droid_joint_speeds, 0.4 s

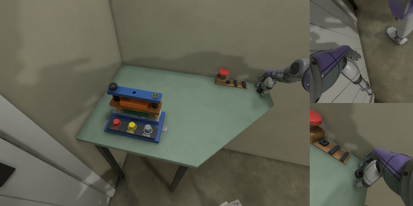R joints 89 64 -86 42 96 -31 1, 544 -628 820, 0 -1 -100, 91 -42 0, 47, tips 15 16 125, 24 78 125, 6 78 126, -10 40 66. L joints 2 14 -6 38 -1 -15 9, -34 331 403, -62 17 -76, -78 -7 62, 96, tips 15 12 123, 21 -106 124, 4 -106 125, -13 -107 122. Torso joints 430. Base. Head -12 50. Camera 162 -16 1307, 63 -13 -77, -21 -98 0

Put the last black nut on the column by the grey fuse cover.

[-0.02, -0.01, 0.01, -0.01, 0.01, 0.02, -0.01, 0.55, 0.000, 0.008, 0.000, 0.000, -0.005, 0.002, 0.000, -0.010, 0.000, 0.000, 0.000, 0.000, 0.00, 0.00, 0.00, 0.00, 0.00, 0.00, 0.00, 0.00, 0.000, 0.000, 0.000, 0.000, 0.000, 0.000, 0.000, 0.000, 0.000, 0.000, 0.000, 0.000, 0.000, 0.000, 0.000, 0.000, 0.00, 0.00]
